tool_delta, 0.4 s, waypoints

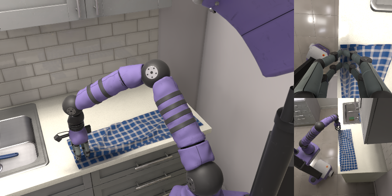R -271 876 860, 0 100 0, -48 0 88, 0, tips 18 -8 148, 18 7 148, -18 7 149, -18 -9 148. Camera 1860, 0 57 82, 100 0 0

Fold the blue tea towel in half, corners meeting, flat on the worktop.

R502486523500500501500t500519491i500475487m500473486r500527486
